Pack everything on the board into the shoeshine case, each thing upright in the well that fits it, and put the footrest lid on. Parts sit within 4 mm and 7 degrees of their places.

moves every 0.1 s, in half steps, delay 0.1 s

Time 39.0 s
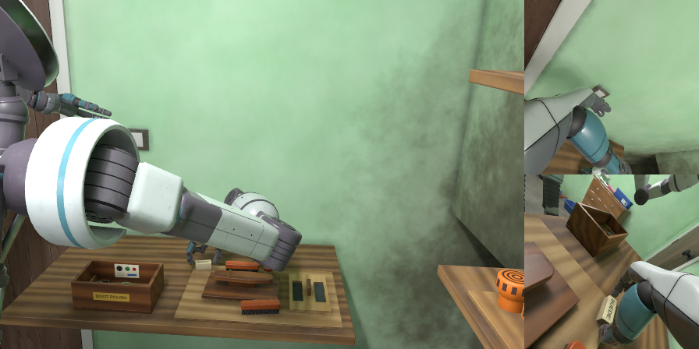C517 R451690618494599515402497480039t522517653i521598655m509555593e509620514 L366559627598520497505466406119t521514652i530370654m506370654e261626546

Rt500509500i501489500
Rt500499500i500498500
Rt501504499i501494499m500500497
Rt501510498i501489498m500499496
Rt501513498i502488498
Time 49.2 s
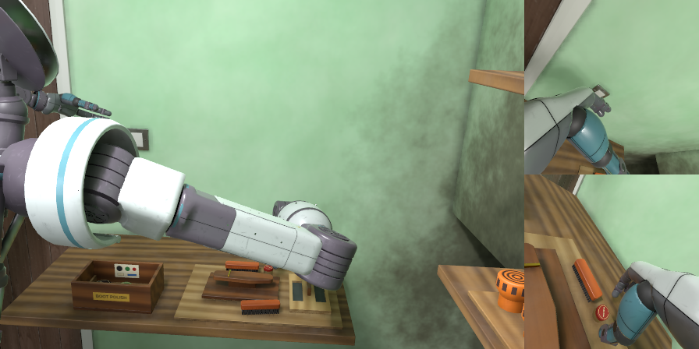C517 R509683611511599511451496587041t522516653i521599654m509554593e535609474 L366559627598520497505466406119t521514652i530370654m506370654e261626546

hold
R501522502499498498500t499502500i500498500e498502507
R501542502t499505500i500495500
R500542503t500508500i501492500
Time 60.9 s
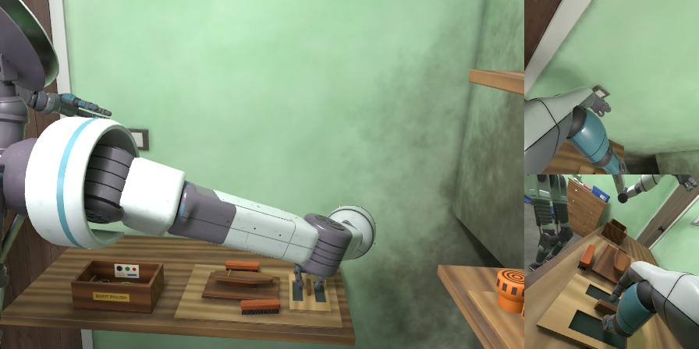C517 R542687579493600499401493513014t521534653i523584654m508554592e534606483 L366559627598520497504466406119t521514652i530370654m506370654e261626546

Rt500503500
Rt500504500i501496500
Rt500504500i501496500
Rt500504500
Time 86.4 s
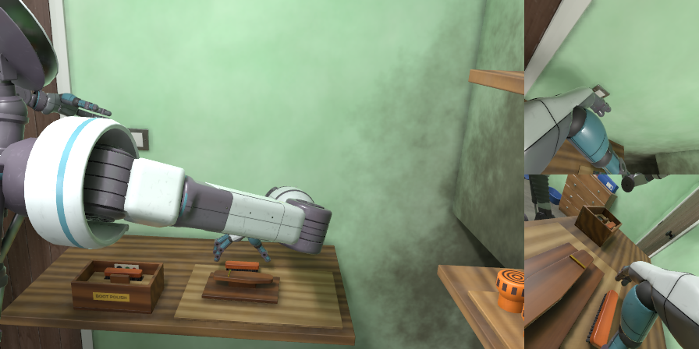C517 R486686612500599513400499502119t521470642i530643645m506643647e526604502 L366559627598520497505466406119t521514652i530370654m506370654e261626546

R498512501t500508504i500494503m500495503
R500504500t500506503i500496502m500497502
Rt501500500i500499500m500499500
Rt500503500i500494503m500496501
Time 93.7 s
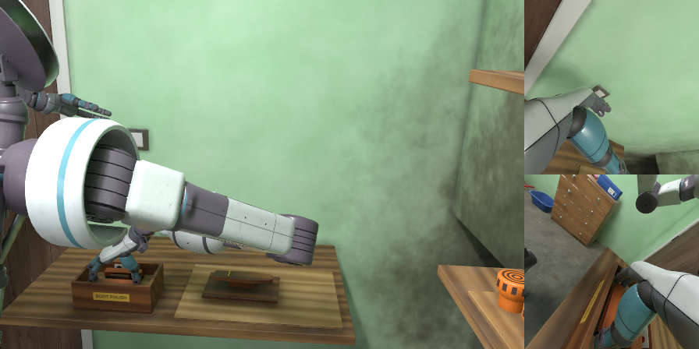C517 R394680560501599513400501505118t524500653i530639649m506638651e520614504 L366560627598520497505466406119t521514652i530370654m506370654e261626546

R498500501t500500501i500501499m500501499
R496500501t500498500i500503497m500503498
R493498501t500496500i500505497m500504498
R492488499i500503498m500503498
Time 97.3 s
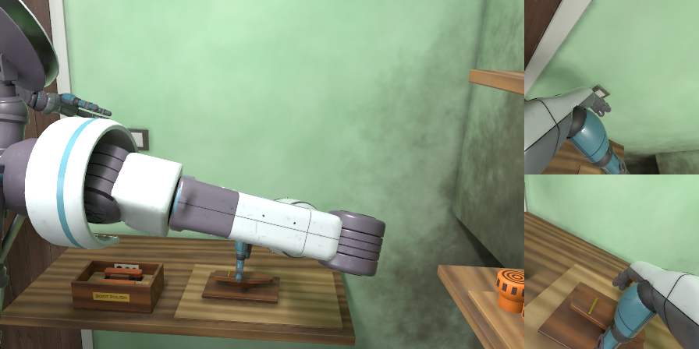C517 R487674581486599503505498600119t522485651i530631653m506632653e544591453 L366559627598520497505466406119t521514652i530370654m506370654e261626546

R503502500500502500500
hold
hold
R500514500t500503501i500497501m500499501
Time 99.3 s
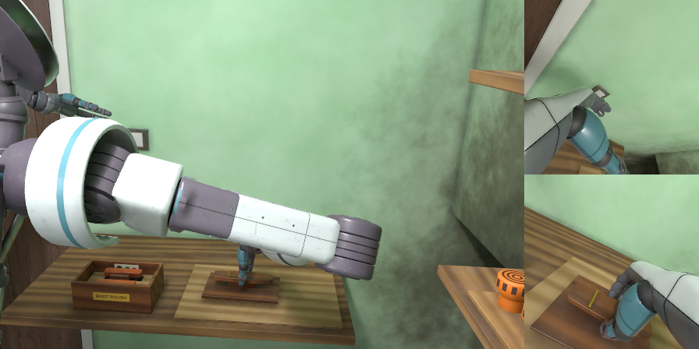C517 R488682581486599503508498600049t521523654i530592655m506593655e543594455 L366560627598520497504466406119t521514652i530370654m506370654e261626546

Rt502527493i500478495m501488497
Rt502526493
Rt502529493i499477495m500486497
Rm500487497
R499498498
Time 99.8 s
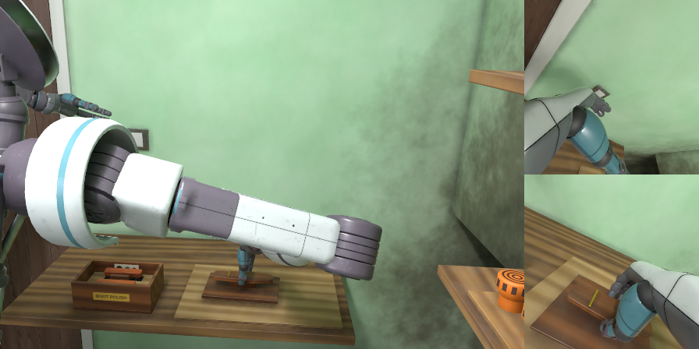C517 R488683581486599503508498600046t521524653i530590655m506592655e543594455 L366560627598520497504466406119t521514652i530370654m506370654e261626546

R499488498
R494472499
R482448499502500499500
R466434499
R445424497503500498500
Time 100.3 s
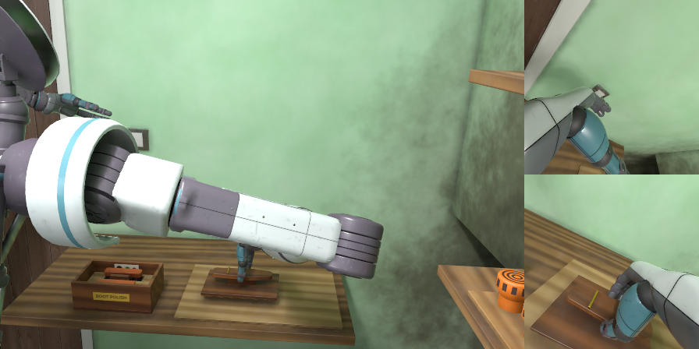C517 R486678581486599504508497600046t521523653i530589655m506591655e544592454 L367559627598520497504466406119t521513652i530370654m506370654e262626546

R426422497505500496500
R411428496508500497500
R405438495506498498500
R401444496506498498500e486528547
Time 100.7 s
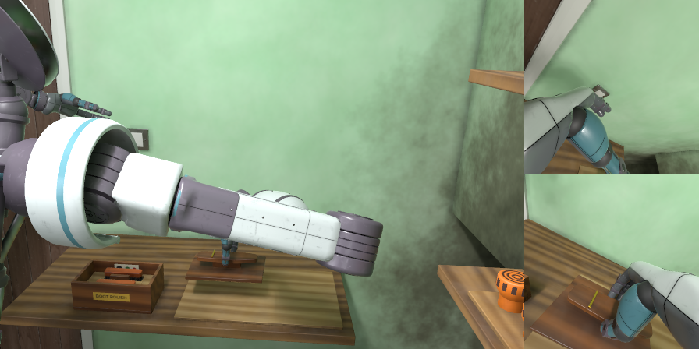C517 R473663581488599507508494599046t521523653i530589655m506591655e543592457 L366559627598520497504466406119t521514652i530370654m506370654e261626546

R401448496
R398454496504500499500
R396456497
R394462497500498503500
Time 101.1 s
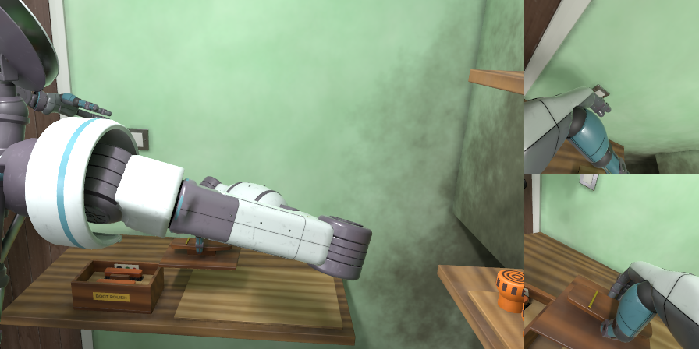C517 R452652580489599511507490599046t521523653i530589655m506591655e540600467 L366559627598520497504466406119t521514652i530370654m506370654e261626546

R392466498499498506500e460548579
R392472498499498506500e454546584
R392478498497496505500e447548585
R396488497497496505500e440550582
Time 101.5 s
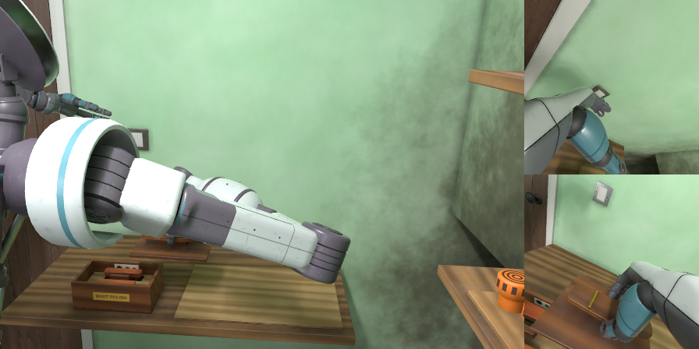C517 R430645580487598511507490599046t521523653i530589655m506591655e532611483 L366559627598520497505466406119t521514652i530370654m506370654e261626546

R402496498497498505500e439546575
R419508497
R439516497498498501500
R465524497498498501500
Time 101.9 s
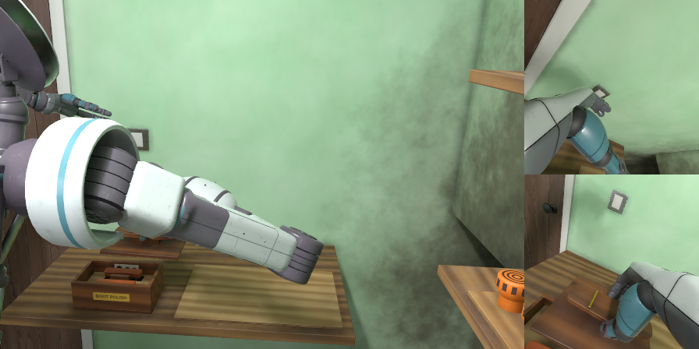C517 R410645580483598509506492600046t521523653i530589655m506591655e519621498 L366559627598520497504466406119t521514652i530370654m506370654e261626546

R483522498
R496512498
hold
hold
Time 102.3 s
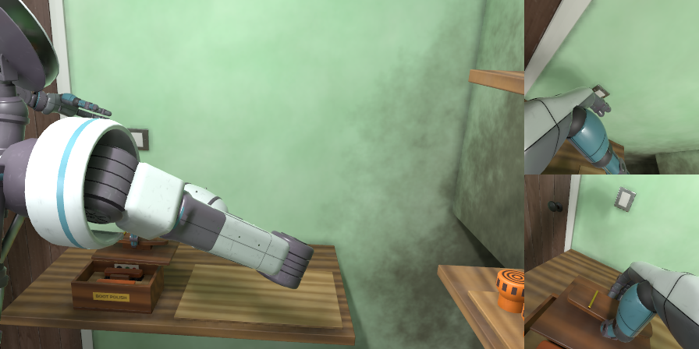C517 R405650579483598508505493600046t521523653i530589655m506591655e516625500 L366559627598520497505466406119t521513652i530370654m506370654e261626546

hold
R488500491
R474504480
R459508466500500503500
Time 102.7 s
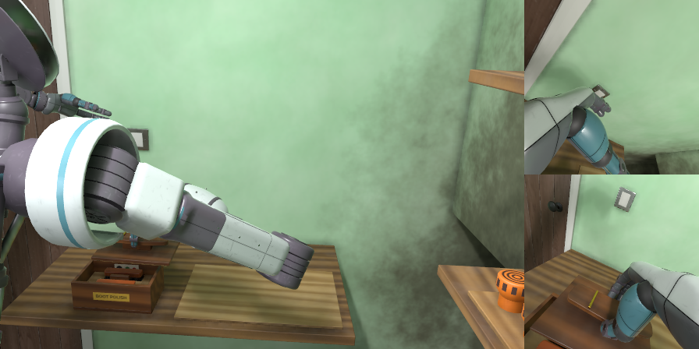C517 R404650579483598508505493600046t521523653i530589655m506591655e515625500 L366559627598520497504466406119t521514652i530370654m506370654e261626546

R448512459e470528511
R450520463e471530508
R461526470e474528502
R478530482e488524494
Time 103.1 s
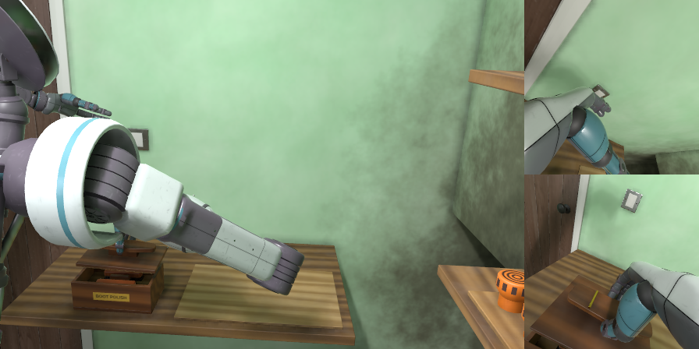C517 R395653572482598508505492600046t521523653i530589655m506591655e509631502 L366559627598520497504466406119t521514652i530370654m506370654e261626546

R492524493e498514491
R502518499e503504490
R502512499e504502492
R502506496501500502500e504502492
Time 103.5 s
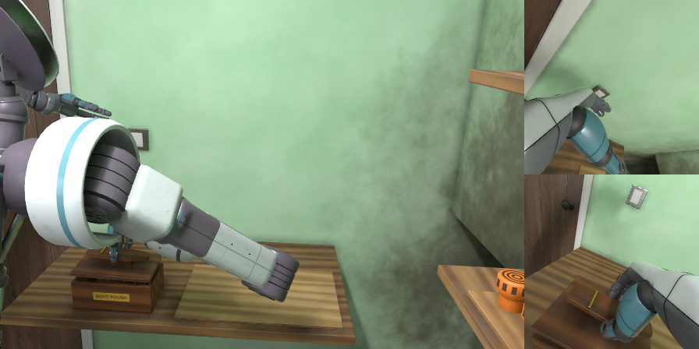C517 R392659569482598508505493600046t521523653i530589655m506591655e508634500 L366560627598520497504466406119t521513652i530370654m506370654e261626546

R503506495e507502492
R505502496e505498494
R506500498497500500500e503496498
R503504500494500499500e498496504
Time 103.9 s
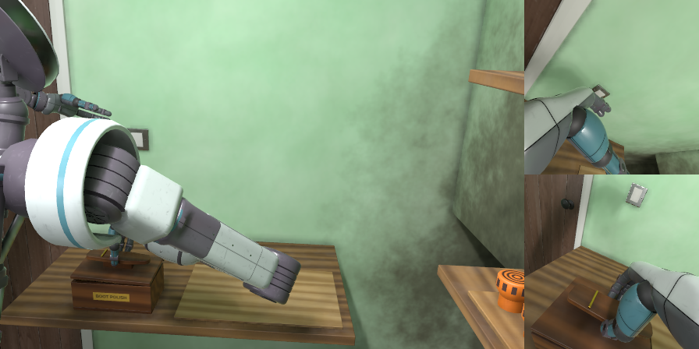C517 R393660569481598508505492600046t521523653i530589655m506591655e509635498 L366560627598520497504466406119t521513652i530370654m506370654e261626546

R498510504493500498500e493500513
R495510506494500495500e488502517
R495508504495500494500e488502514
R497504502498500497500e493500508
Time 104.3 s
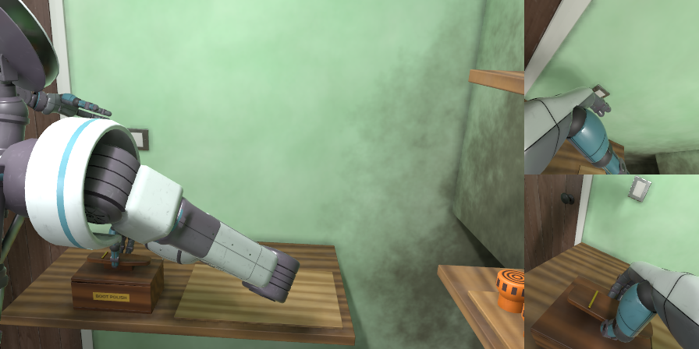C517 R393662569483598504505497600046t521523653i530589655m506591655e507635500 L366560627598520497505466406119t521513652i530370654m506370654e261626546

hold
hold
hold
R500504500t502523495i500484496m500491497
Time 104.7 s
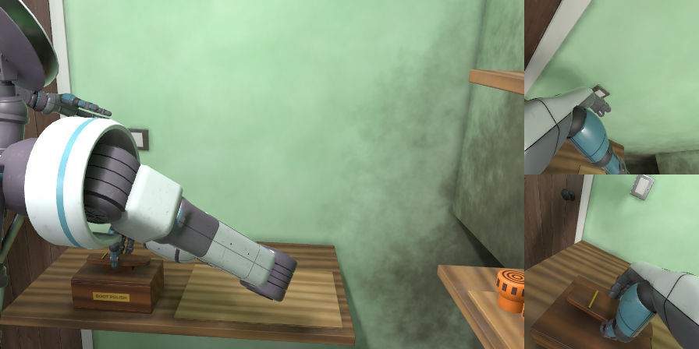C517 R392663569484599503505498600046t521523653i530589655m506591655e506635501 L366560627598520497504466406119t521513652i530370654m506370654e261626546

R502502499t500508499i500495499m500497499
Rt500499500i500501500m500501500
R500500500
Ri500501500m500501500
Rt500499500
R500498500t500498500i500503500m500503500
R500496500t500495500i500508500m500507500
R500486500t500493500i500510500m500509500
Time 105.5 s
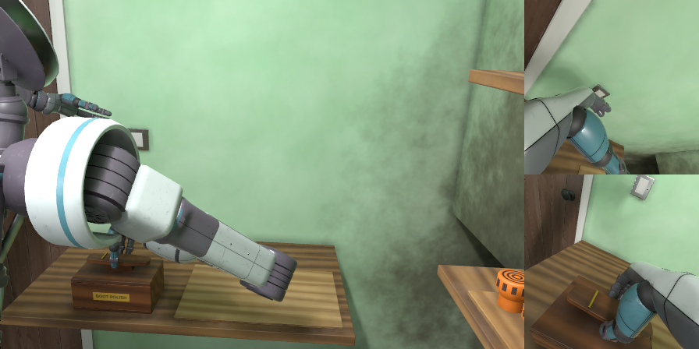C517 R392663569484599503505498600052t521520654i530592655m505594655e506635501 L366560627598520497504466406119t521514652i530370654m506370654e261626546

R500476500t500491500i500510500m500510500
R500458500t500491500i500509500m500509500
R500446500t500490500i500510500m500510500
R500434500e497476532
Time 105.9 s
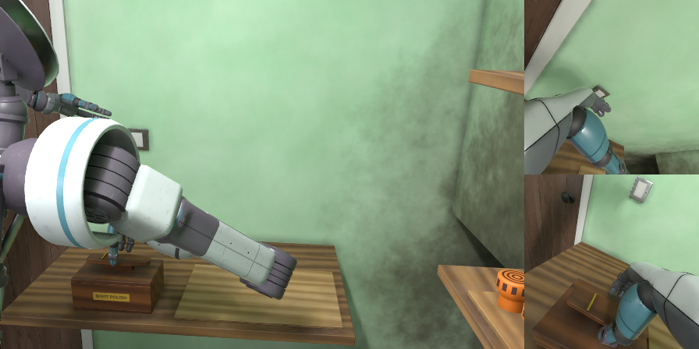C517 R392658569484599503505498600073t521511654i530604655m505605655e506634503 L366559627598520497504466406119t521513652i530370654m506370654e261626546

R502430499e498472537
R514424499505500496500e506466531
R533426500511502494500e519462515
R558436503513502495500
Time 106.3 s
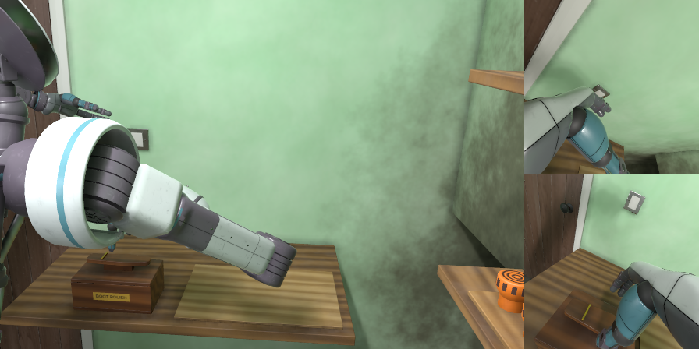C517 R394644569485599504505496600087t521504654i530611655m505612655e506628509 L366560627598520497504466406119t521513652i530370654m506370654e261626546

R575458502511502494500
R576478504508502497500
R566490504505500496500
R549498505503500498500
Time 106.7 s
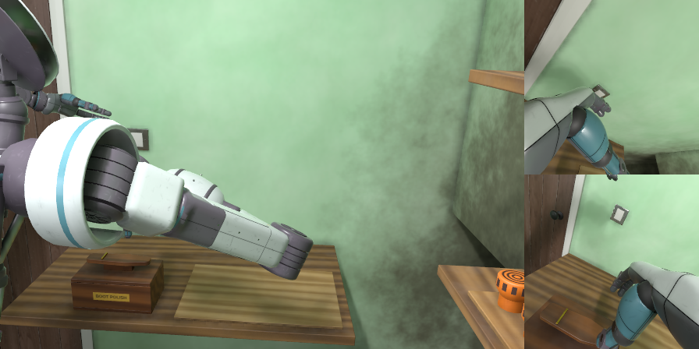C517 R407634570489599513506488599087t521504654i530611655m505612655e517620503 L366559627598520497504466406119t521514652i530370654m506370654e261626546

R535500506503500498500e531478468
R518500504e518484484
hold
R502500499
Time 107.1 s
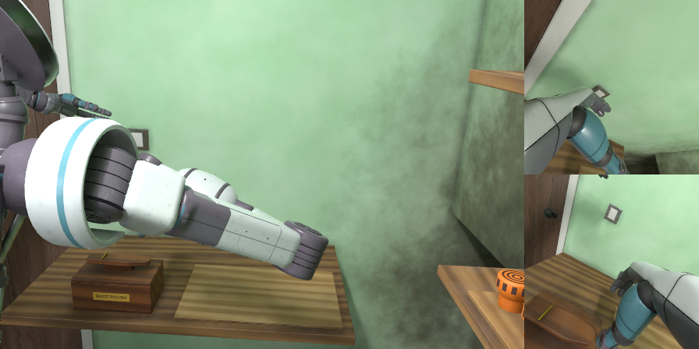C517 R415633571490598515506486599087t521504654i530611655m505612655e523616496 L366559627598520497504466406119t521513652i530370654m506370654e261626546

hold
hold
hold
hold
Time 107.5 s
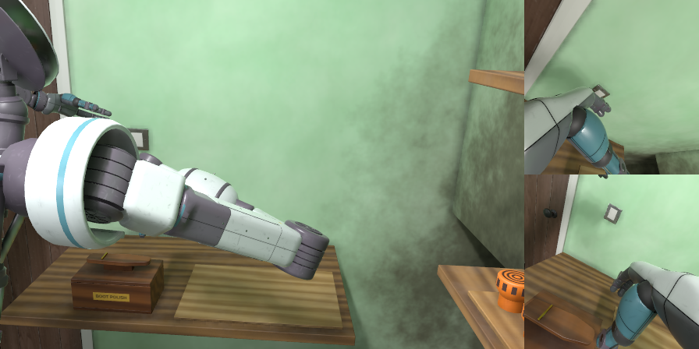C517 R415633571490598515506486599087t521504654i530611655m505612655e524616496 L366559627598520497504466406119t521514652i530370654m506370654e261626546

hold
hold
hold
hold
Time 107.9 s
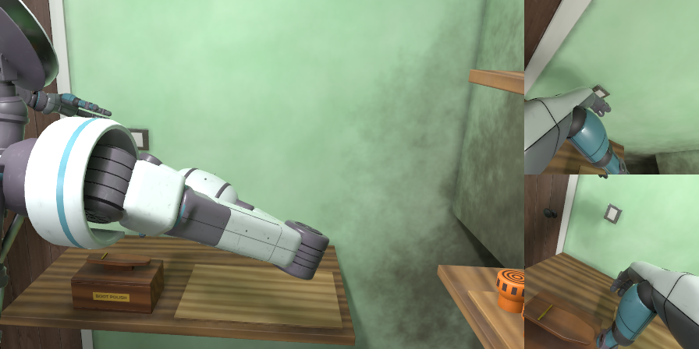C517 R415633571490598515506486599087t521504654i530611655m505612655e524616496 L366559627598520497504466406119t521514652i530370654m506370654e261626546

done
